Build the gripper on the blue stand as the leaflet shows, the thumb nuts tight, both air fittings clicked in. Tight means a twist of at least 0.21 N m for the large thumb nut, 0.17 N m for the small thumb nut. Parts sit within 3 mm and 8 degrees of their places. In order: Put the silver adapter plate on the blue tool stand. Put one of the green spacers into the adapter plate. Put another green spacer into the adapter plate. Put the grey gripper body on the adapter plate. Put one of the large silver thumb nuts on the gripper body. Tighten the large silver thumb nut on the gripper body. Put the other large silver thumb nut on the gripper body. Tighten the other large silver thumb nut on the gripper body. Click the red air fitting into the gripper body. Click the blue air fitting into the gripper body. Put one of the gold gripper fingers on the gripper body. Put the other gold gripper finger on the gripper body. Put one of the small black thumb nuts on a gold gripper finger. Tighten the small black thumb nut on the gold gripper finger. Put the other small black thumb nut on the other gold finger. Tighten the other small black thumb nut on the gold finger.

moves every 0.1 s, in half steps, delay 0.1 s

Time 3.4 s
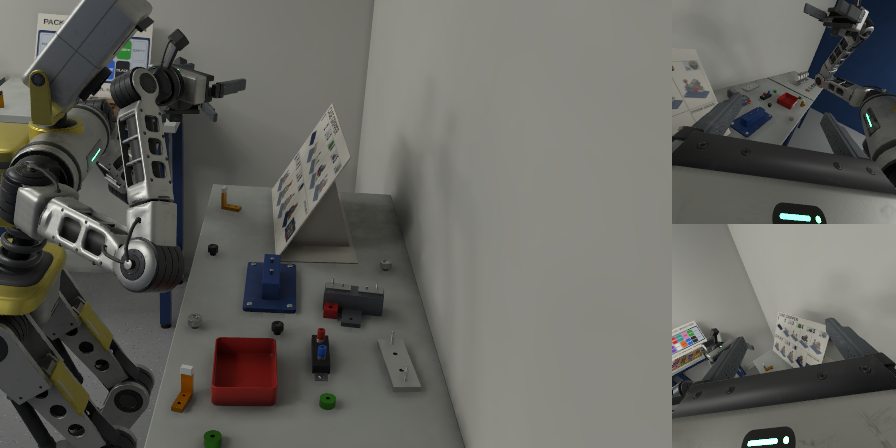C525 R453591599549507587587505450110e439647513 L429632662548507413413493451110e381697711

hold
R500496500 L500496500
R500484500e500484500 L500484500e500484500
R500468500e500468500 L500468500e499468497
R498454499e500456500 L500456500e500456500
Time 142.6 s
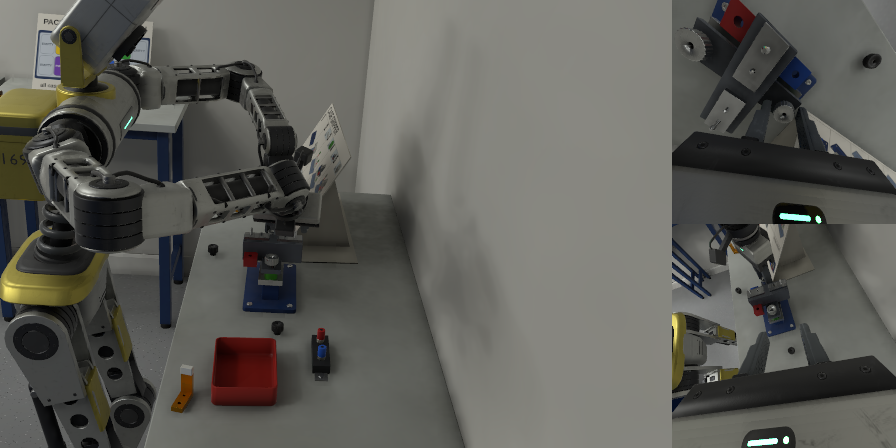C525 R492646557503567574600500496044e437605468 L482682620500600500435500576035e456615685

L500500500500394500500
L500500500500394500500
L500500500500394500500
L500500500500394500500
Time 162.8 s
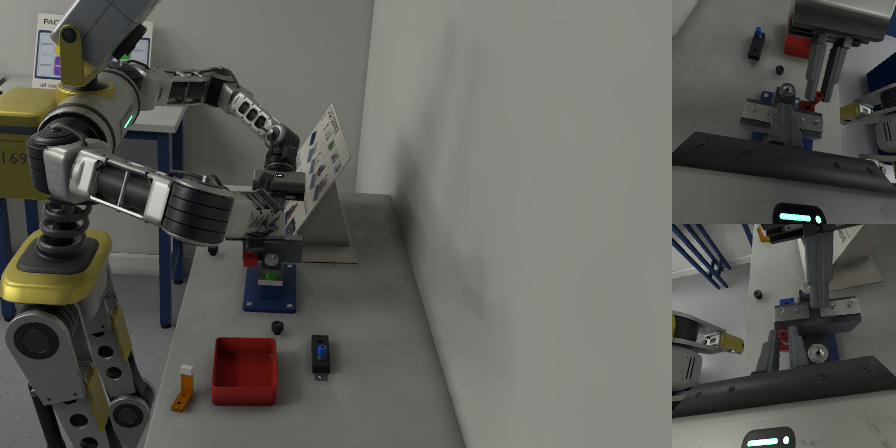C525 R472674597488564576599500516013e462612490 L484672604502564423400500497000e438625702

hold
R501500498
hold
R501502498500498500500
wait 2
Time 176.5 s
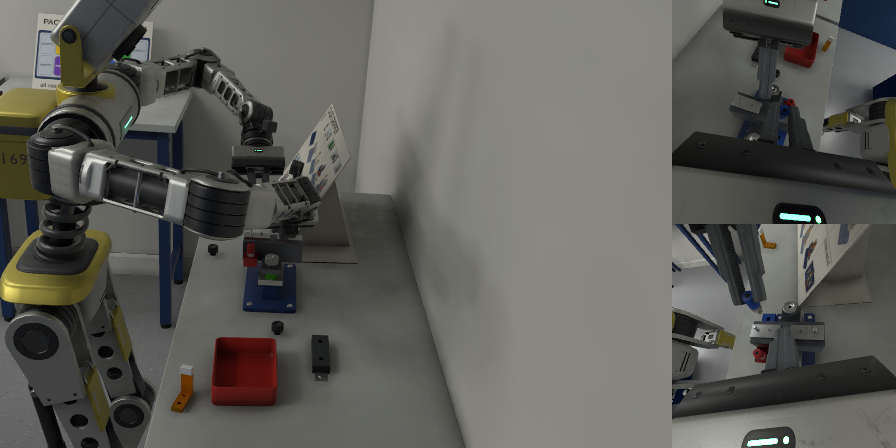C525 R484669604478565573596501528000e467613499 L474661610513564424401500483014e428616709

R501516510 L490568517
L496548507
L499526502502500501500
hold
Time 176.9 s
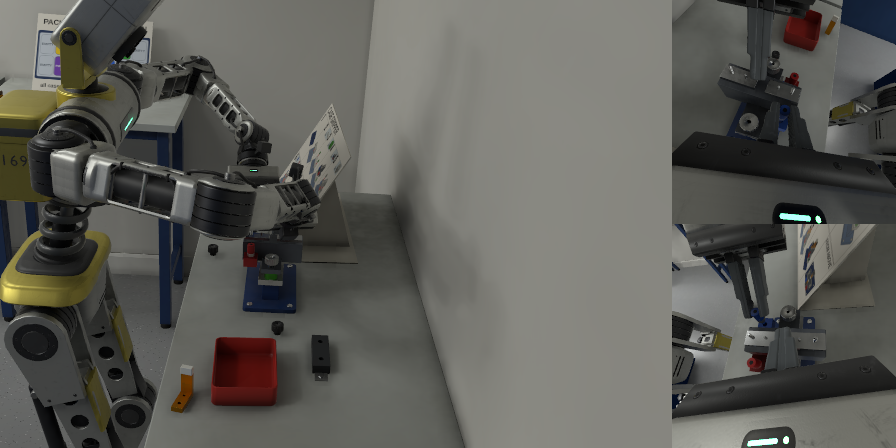C525 R484672606478565573596500528000e469615503 L472674613512564424401500485014e423621711

hold
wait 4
L500502500
L499506502
L497508501
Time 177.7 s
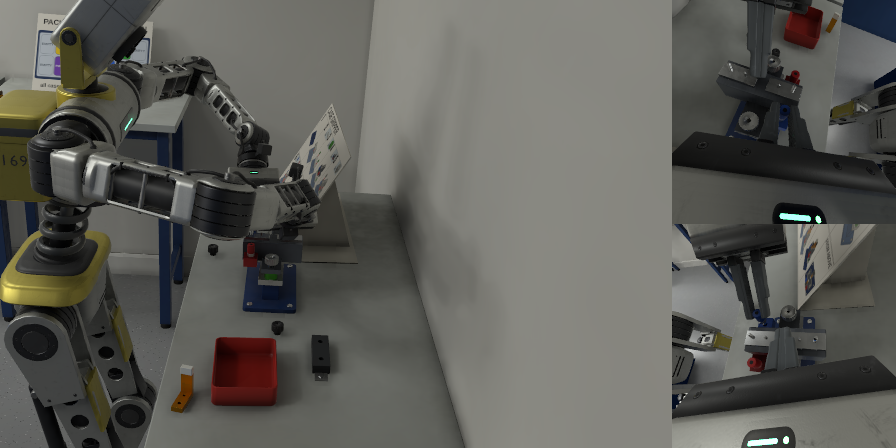C525 R484672606478564573596500528000e469615502 L472674613512565425401500484014e424621711

L499508502
L500508500
L500510500
L500510500
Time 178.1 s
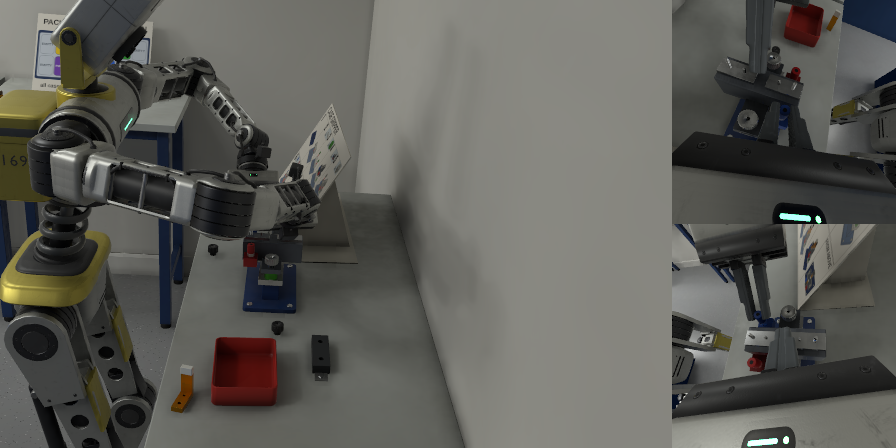C525 R484672606478564573596500528000e469615502 L472676613512565425401500485014e424622711

L500510500
hold
L500504500
hold
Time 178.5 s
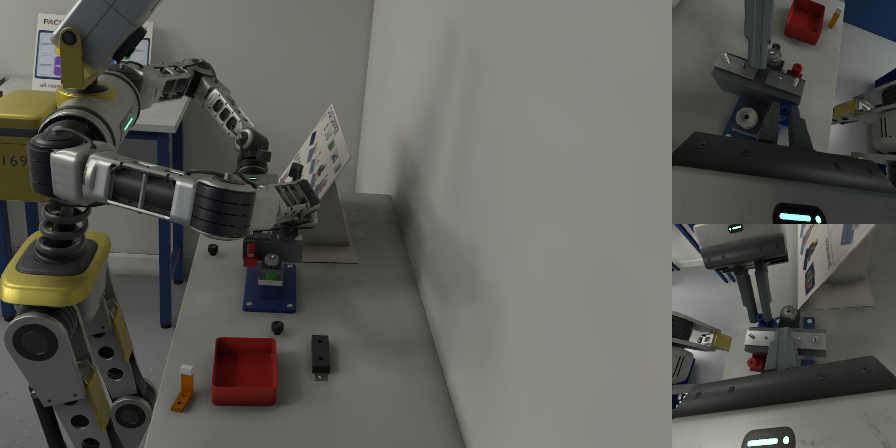C525 R484672606478564573596500528000e469615502 L471678613512565424401500484014e424623711

hold
R500508500
R500516500
R500520500
R500520500
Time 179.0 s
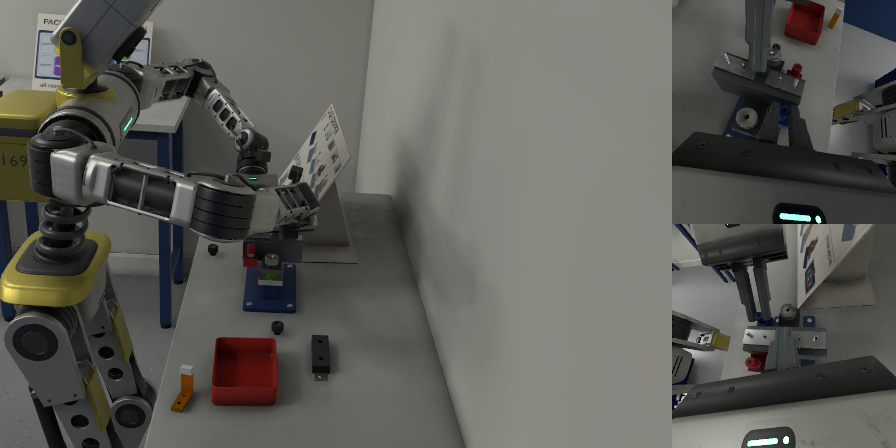C525 R484673606479564574596500528000e469616503 L471678613512564424401500484014e424623711

R499524497 L500508500
R498526496 L500516500
R498526496 L500522500
L502530501
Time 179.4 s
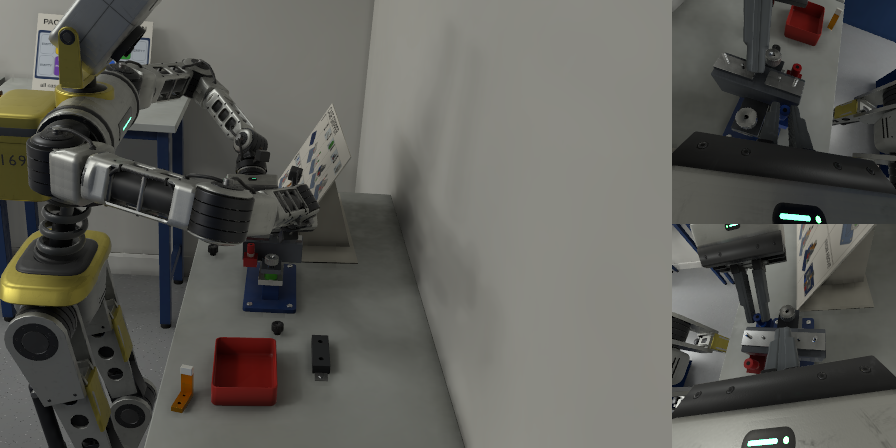C525 R484673607479563575596498528000e469617502 L471678613513563424401501484014e424623711

L502532501e511504493
L500534500
hold
L502534501
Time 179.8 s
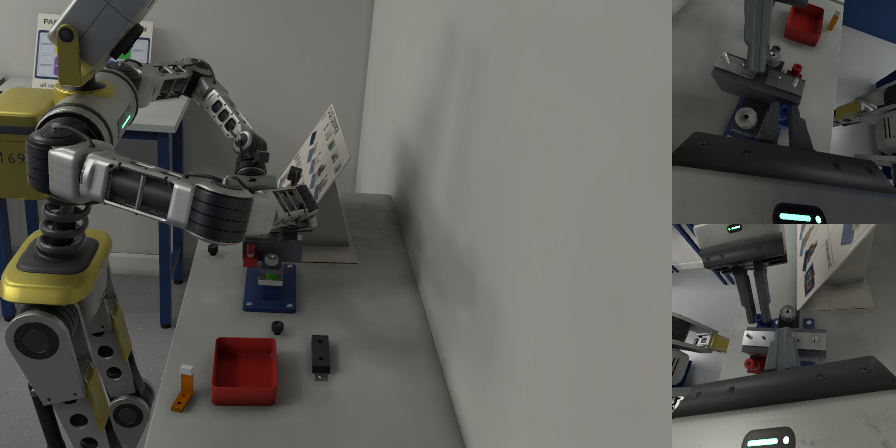C525 R484673607479563575596498528000e469617502 L471679613513562423401502484014e424623711

hold
L502532501
L502526501
L502516501
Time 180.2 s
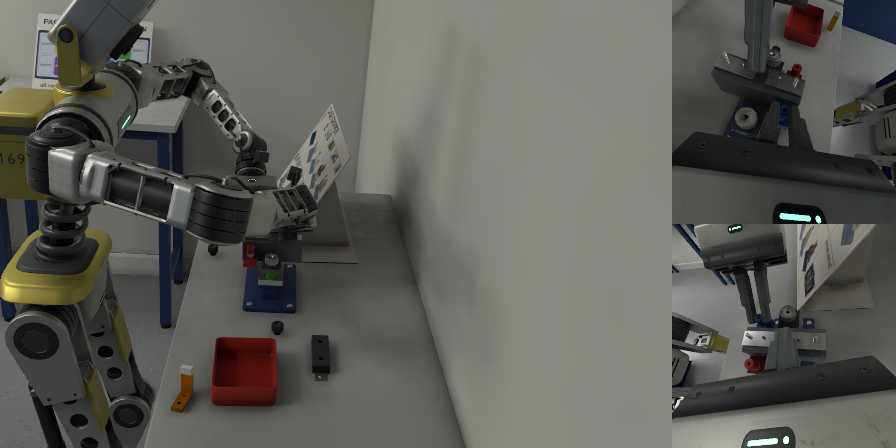C525 R484673607479563575596498528000e469617502 L471679613513562423401501485014e424623711

R500524496 L502508501
R499520497 L500500500
R498516496 L500494500
R498514496 L500492500
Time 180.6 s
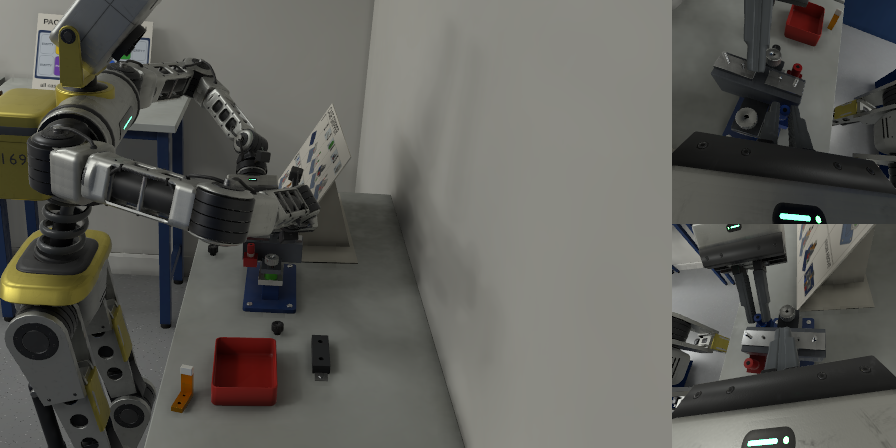C525 R484673607479563575596499528000e469617502 L471679613512564424401500484014e424622711

R498512496 L500490500
hold
hold
hold
hold
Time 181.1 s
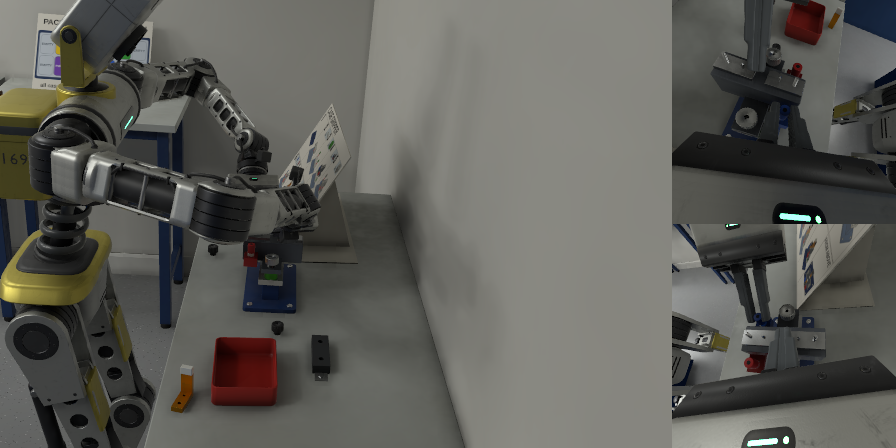C525 R484673606479564574596500528000e469616502 L472678613512565425401499484014e424622711

L500500500500500500500
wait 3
L500500500500500500500
hold
hold
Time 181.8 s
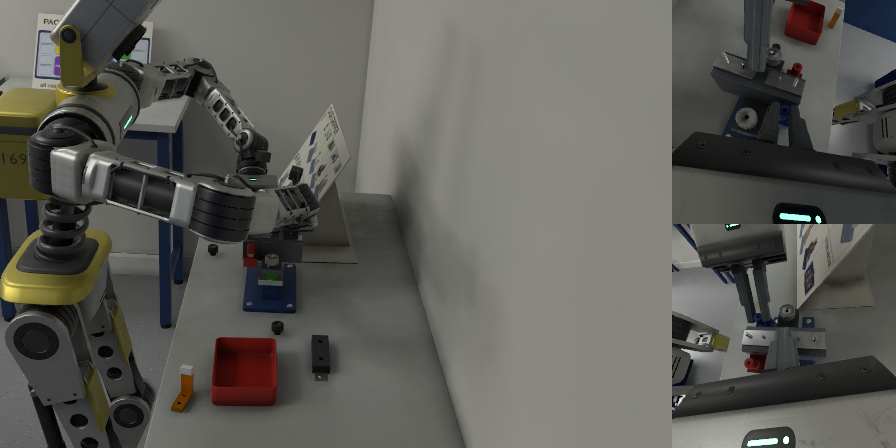C525 R484673606479564574596499528000e469616502 L471678613512564424401500484014e424622711

hold
R498508499 L502500501500500500510
R498502499 L502500501500500500508
R498496499
R498492499 L500502500
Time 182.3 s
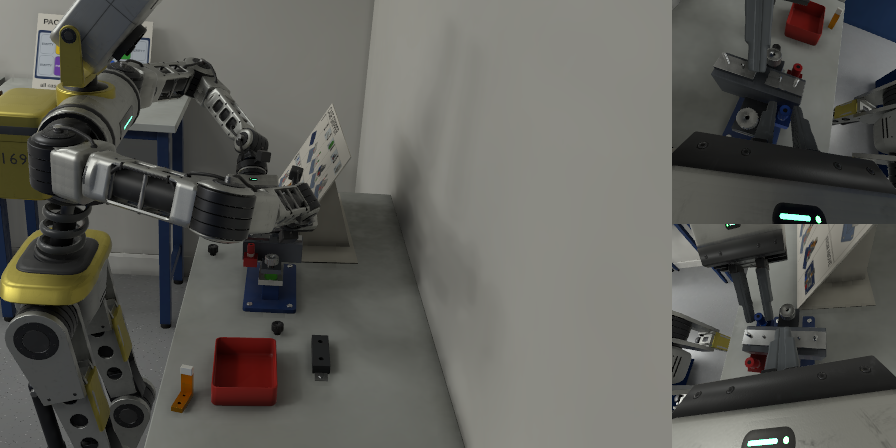C525 R484673606478564574596500528000e469616502 L472678613512564424401500484022e424622711

R500492500
hold
hold
hold
R502482489 L498486511
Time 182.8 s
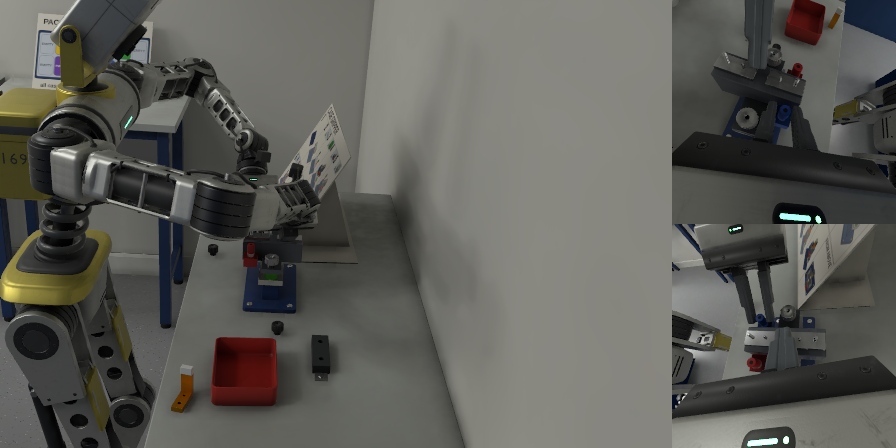C525 R484672606478564573596500528000e469615502 L472678613512564424401500484022e424622711

R504466472500500500510 L497470521500500500513
R509468441 L495456520
R513480410500500500515 L497454512500500500507
R515484395e454498427 L500460504
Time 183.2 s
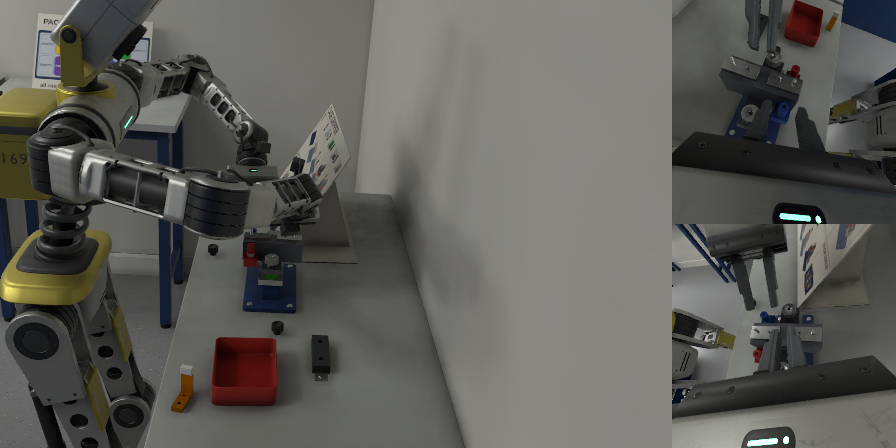C525 R485667600479565573596500528010e466613497 L471673617512564424401500484035e420620712

R517486392500500500508e451496432 L500472500e496488502
R516486393e450498439 L500486500e500496500
R516488393499500502508e450502446
R516484393e453496454
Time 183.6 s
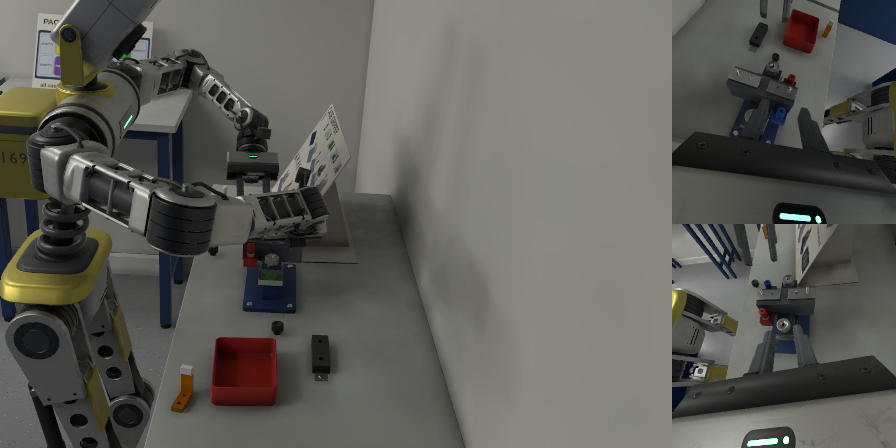C525 R489663574479564574596500527034e453613479 L471667617512564424401500484042e419618713

R517486392500498500508e456496461 L500500500
R515486395
R514486404500500500503
R511490425
